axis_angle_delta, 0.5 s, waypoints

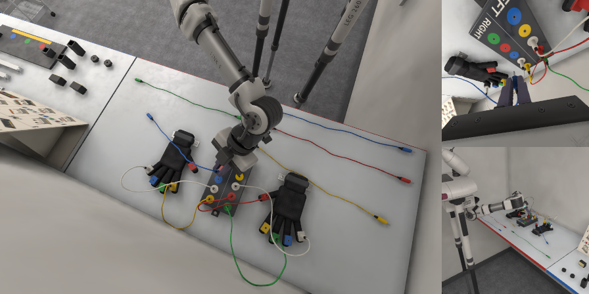R 808 29 982, 51 -22 -83, 38 92 -1, 11. Base. Camera 873 119 1534, -21 -21 -95, -50 86 -7

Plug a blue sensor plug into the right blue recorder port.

position: 0.8 0.1 -4.8; rotation: -0.30 -0.75 0.59 10.6; gripper: 0.0
base: 0.0 0.0 0.0
